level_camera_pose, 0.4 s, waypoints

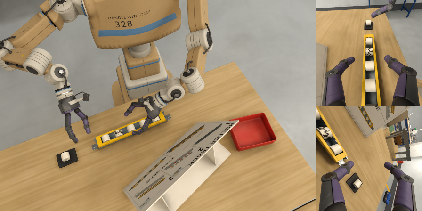R -316 867 345, 32 59 -75, -18 -73 -66, 76, tips 0 -47 146, 0 46 147. L -145 932 418, -75 57 -32, -39 0 92, 74, tips 0 46 146, 0 -44 147. Base. Camera 1024, -3 88 47, 100 4 0
R421717336532559425482427434076t500500500i500500500 L464733354425557468461500592074t500500500i500500500 B500500500

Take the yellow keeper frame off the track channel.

R421717336532559426551423461076 L464744354425557468461500592059t500493500i500508500
